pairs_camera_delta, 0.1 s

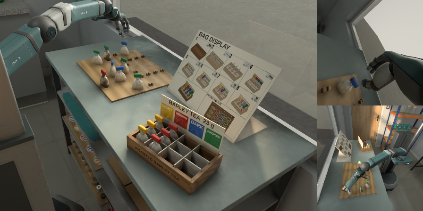R -187 -396 1434, 22 70 68, 28 -72 64, 31, tips 15 24 124, 21 70 125, 4 70 125. Base. Camera 642, 5 -82 -57

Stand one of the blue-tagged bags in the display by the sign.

position x=-4 y=+2 z=-2 grip=-1 thumb thumb_x=+0 thumb_y=+0 thumb_z=+0 middle middle_x=+0 middle_y=+0 middle_z=+0
